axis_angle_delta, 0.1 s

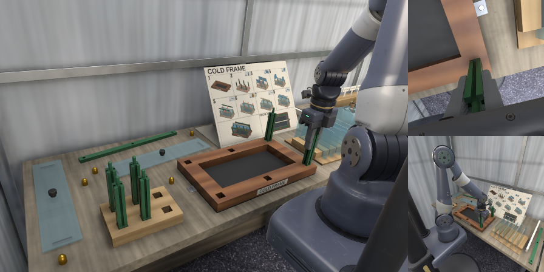R 298 -136 105, 0 0 -100, -1 -100 0, 20. Base. Camera -154 569 504, 74 -49 -46, -53 -85 6

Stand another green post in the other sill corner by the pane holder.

position: 0.0 -0.1 -0.1; rotation: -0.87 -0.47 -0.14 0.1; gripper: 3.6
base: 0.0 0.0 0.0
